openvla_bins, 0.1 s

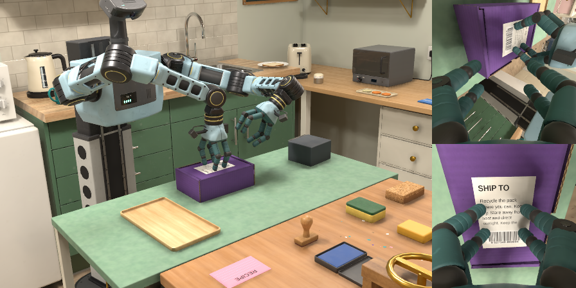R -5 60 1620, 1 95 32, -57 -26 78, 42, tips 19 -30 132, 19 28 132, -19 28 131, -19 -28 131. L 107 -32 1684, -68 73 -7, -56 -59 -59, 57, tips 19 37 131, 19 -36 132, -19 -37 131, -19 37 131. Base. Camera 653, -4 -95 -31

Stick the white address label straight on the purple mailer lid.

134 129 128 128 128 128 102 128 128 128 128 128 128 128 128 128 128 128 128 130 122 134 128 128 128 131 128 128 128 128 128 128 128 128 128 128 128 128 128 128 128
